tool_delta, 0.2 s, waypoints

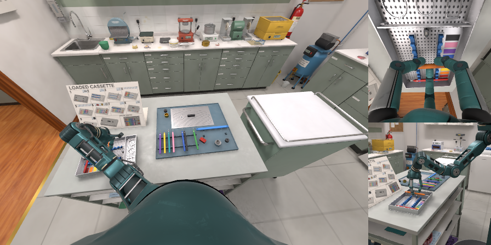R -418 619 307, -13 99 -8, -31 -12 -94, 20, tips 0 -19 153, 17 10 153, -13 8 154. Base. Camera 693, 0 78 63, 100 0 0

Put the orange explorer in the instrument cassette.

R449530510503505503498t500500500i500500500m502499498 B500500499
